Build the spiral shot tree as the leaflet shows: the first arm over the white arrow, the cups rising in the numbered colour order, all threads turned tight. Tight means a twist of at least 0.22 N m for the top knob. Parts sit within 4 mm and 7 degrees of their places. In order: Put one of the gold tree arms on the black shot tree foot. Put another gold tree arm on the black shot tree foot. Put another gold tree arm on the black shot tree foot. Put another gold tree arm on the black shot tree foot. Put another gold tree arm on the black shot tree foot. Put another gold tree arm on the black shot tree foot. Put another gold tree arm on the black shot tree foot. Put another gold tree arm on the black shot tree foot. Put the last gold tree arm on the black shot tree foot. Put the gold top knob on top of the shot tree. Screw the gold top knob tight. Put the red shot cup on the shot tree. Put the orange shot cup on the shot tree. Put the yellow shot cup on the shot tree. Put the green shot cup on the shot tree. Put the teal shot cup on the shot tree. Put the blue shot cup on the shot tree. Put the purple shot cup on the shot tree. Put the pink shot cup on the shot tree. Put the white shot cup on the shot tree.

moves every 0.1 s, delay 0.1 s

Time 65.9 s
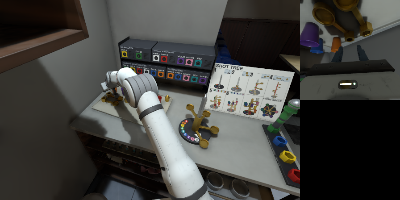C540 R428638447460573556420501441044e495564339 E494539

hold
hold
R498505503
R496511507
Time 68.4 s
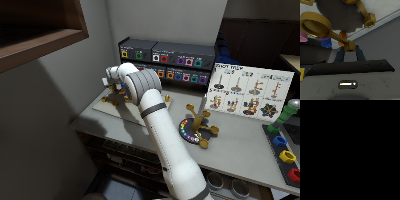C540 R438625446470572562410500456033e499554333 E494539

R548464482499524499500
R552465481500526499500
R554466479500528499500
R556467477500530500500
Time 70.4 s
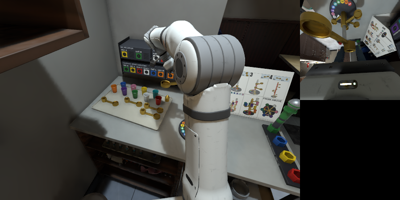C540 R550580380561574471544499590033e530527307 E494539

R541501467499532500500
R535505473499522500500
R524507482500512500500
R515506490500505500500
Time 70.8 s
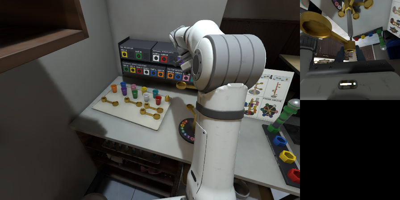C540 R565581368547573451572500570033e537526306 E494539

R507503496500502500500
hold
R500500500
hold
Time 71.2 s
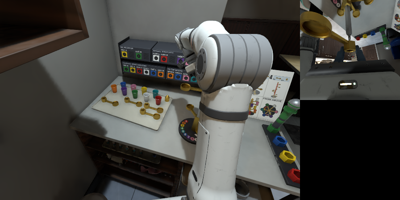C540 R567582367547573451573500568033e538526305 E494539

R500501500
R500505500
R501509501
R501514501
R500516500500499500500
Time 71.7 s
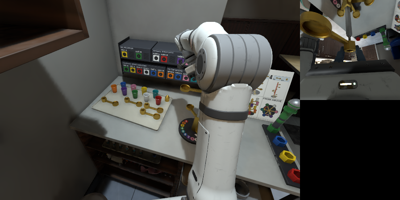C540 R567585368547573451573500568033e538526306 E494539

R500517500
R500517500
R500518500
R500520500
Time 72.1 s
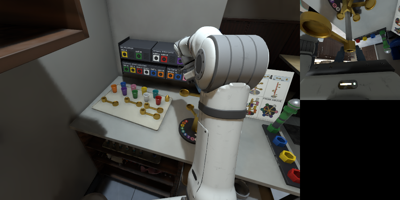C540 R567592368547573451572500569033e538527308 E494539

R500527500
R500535499
R500542500
R500544500
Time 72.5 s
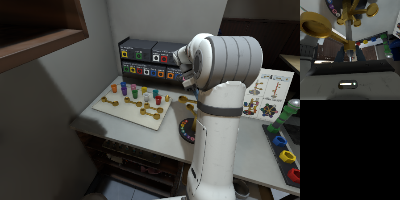C540 R567602368547573451572499569033e537528310 E494539

R500538500
R500530499
R500519499
R500511500
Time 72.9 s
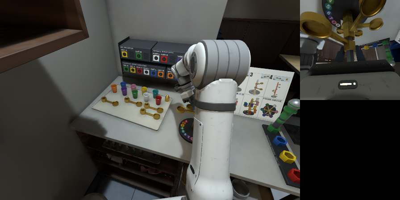C540 R567619368547573451572500569033e538532317 E494539

hold
hold
R500500500
hold
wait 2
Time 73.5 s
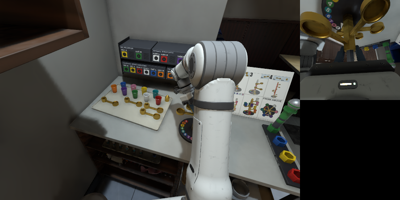C540 R567621368547573451572500569033e538532317 E494539

hold
hold
hold
hold
R500500500500500500511
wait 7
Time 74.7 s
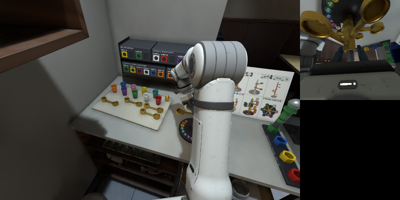C540 R567621368547573451572500569044e538532317 E494539

R497496503
R494492506
R487485512500499501500
R481480518501496501500
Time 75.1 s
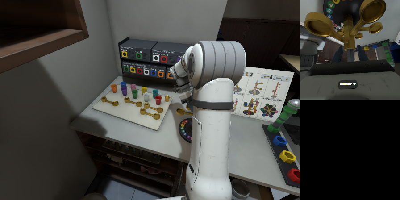C540 R564618371547573451572500569044e537532318 E494539

R470481526502487502500
R459486531502478503500
R450494534503471504500
R446500535503467505500
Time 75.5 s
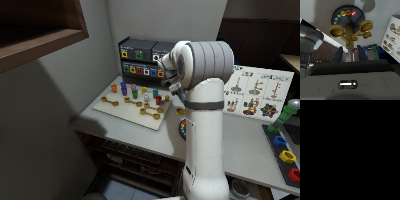C540 R548612383555577468550500586044e529532317 E494539

R444503535502465506500
R443505534502465505500
R442506534501466504500
R441507533500467504500
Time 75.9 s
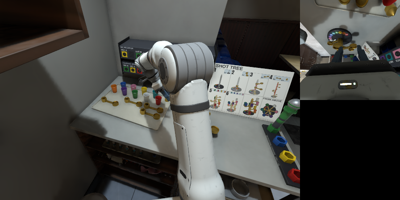C540 R524613397559581498503500600044e519534317 E494539

R441508533500468503500
R441509532500468502500
R440510532500468501500
R440512532500467501500
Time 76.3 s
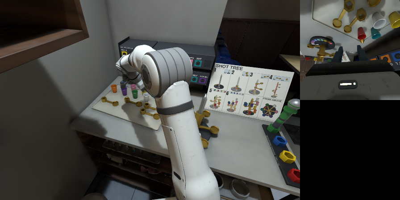C540 R499616410552582523458500591044e509538319 E494539

R440515532501466501500
R441517532501466501500
R444522531501467500500
R449526530501469500500
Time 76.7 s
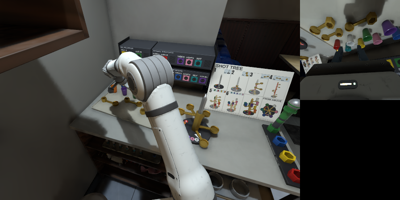C540 R475623423535582545421500561044e501544323 E494539

R461531526501476500500
R474534521501483500500
R488529514500491500500
R496520508500496501500
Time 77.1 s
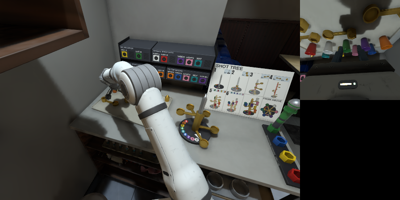C540 R462636432523582553408501539044e495553329 E494539

R500509503
R501504501
hold
hold
R501505502
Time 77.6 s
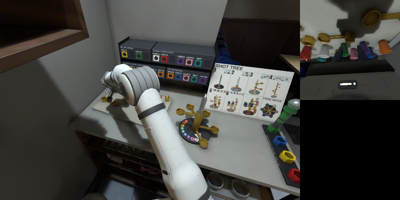C540 R462638433521582553407500538044e495554330 E494539

R501512504
R501519505
R501521504
R501518501
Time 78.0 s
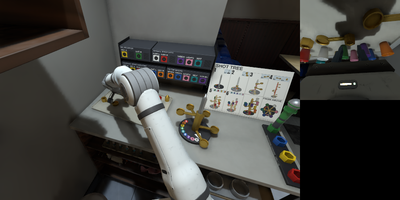C540 R463644434521582553408500538044e494557333 E494539

R500512500
R500506500
hold
hold
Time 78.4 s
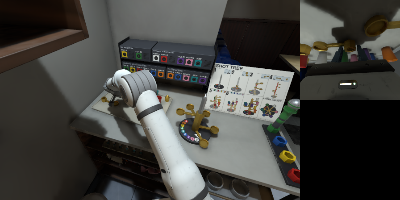C540 R463649435521582553407500538044e494559334 E494539

R500499499500501500460
R500500499500501500460
R500500500500500500460
R500500500500500500461
